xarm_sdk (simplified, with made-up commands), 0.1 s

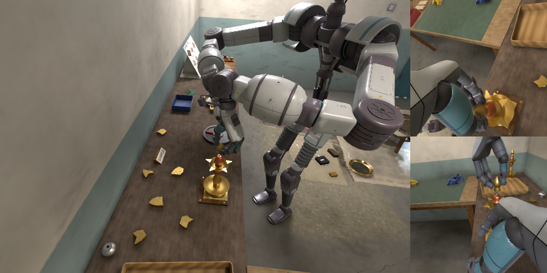R 545 48 223, -43 40 -81, 69 73 -1, 29, tips 21 24 153, 22 92 155, 9 54 93. L 698 197 275, 14 -33 -93, 37 -86 36, 21, tips 21 -34 153, 33 -75 155, 9 -76 155. Base. Camera 1062 763 839, -36 -70 -61, -90 43 4
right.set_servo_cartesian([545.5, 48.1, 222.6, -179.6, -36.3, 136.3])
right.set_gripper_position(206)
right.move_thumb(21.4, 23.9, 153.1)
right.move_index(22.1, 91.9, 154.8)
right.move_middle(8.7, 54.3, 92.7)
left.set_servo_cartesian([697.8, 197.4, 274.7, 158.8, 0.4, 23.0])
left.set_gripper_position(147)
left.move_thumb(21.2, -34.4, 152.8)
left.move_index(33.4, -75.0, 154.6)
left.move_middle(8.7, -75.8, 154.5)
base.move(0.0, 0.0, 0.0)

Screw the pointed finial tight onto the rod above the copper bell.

right.set_servo_cartesian([545.6, 47.9, 222.4, -179.6, -36.4, 136.3])
right.set_gripper_position(205)
right.move_thumb(21.5, 23.5, 153.1)
right.move_index(22.1, 91.7, 154.8)
right.move_middle(8.7, 54.4, 92.9)
left.set_servo_cartesian([698.3, 197.8, 270.5, 159.3, 0.5, 23.0])
left.set_gripper_position(44)
left.move_thumb(22.2, -46.9, 149.8)
left.move_index(32.3, -68.1, 152.1)
left.move_middle(8.5, -68.1, 151.5)
base.move(-0.1, -0.1, 0.0)
